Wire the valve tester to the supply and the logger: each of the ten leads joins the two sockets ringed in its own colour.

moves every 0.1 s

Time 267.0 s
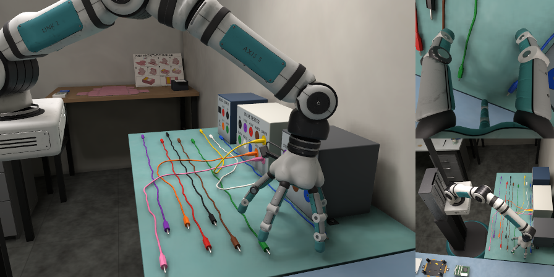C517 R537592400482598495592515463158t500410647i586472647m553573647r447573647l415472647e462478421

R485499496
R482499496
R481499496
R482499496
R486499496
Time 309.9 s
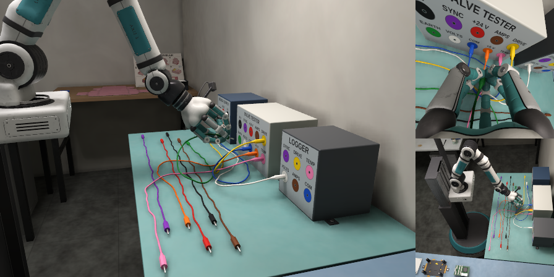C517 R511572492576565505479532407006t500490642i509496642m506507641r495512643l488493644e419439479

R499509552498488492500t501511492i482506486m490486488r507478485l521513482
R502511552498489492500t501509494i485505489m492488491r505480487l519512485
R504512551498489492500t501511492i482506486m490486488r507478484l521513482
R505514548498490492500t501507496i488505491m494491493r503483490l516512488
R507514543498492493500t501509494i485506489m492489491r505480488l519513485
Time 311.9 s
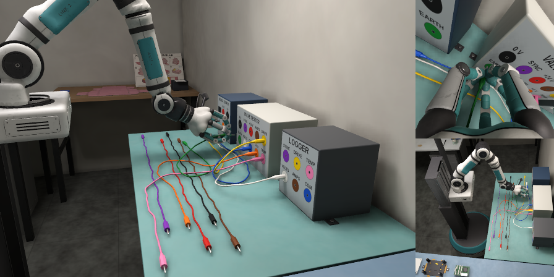C517 R516582527584550521508527404006t500489642i509496642m506507641r494512643l488493644e432454499

R504503494501499497500t501507496r502481489
R509506490501499495500
R509507491501499496500
R506505495
R503504498
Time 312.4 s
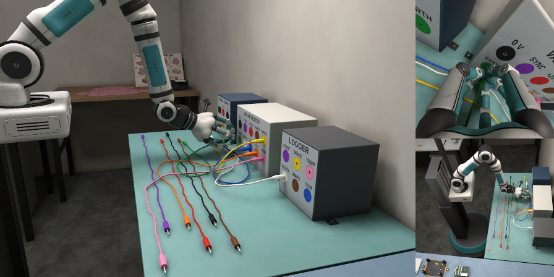C517 R519585524586545523511528405006t500489642i509496642m506507641r494512643l487493644e437459498

R502502498
R502502498t501508495i486505490m494490492r504480488l518513485
R502502498t501507496i488505491m495491494r503481489l517513486
R502500499t501507496
R503499500t501508495i486505490m494490493r503480488l518514485
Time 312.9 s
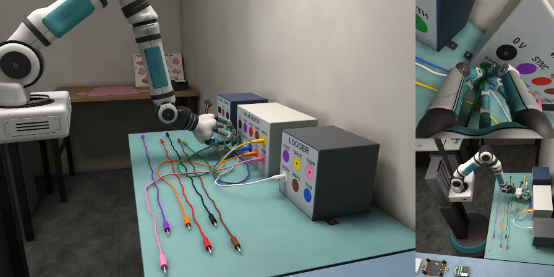C517 R521586524586545523511528405006t500489642i509496642m506507641r494512643l487493644e439460498

R503499500t501510493i483506487m492487490r505478485l521514482
R503498500t501508495i486505490m494490492r503480487l518514485
Rt501510494i484506488m492488490r505478485l521515482
R502499500t501512493i481507485m491485488r507476483l523515480
Rt501513492i480507484m490484487r508475482l524516479
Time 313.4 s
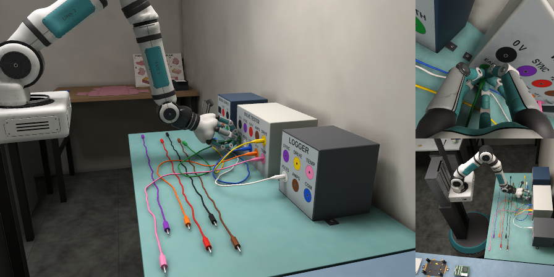C517 R521586525586545523511528405006t500490642i509497642m505507641r494512643l488493644e439460498

Rt501513491r508475481l524516478
R500499499500500499500t501516488i476508479m487481482r511471476l528517473
R500500499502500493500t501520485i471510473m484477477r514468470l533518467
R499501499503500487500t501518486i473509475m486478479r513469472l531518469
R499501499504500484500t501519485i473509474m486477477r513468471l532518467
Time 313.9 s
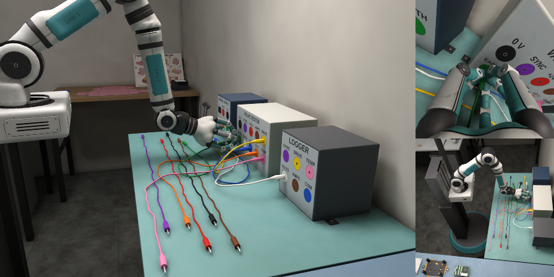C517 R521586525591533524515529405005t500490642i508497641m505507641r495511643l488493643e441465500

R499500499504500485500t501518486i473509475m486478478r512469472l531518468
R501498500502500493500t501513491i479507483m490483486r507474480l525517477
R504497500500500502500t501514491
R506496500499500504500t501516488i476508478m488480482r510471476l529518472
R508497501t501519486i473509474m486477478r512469472l532519468
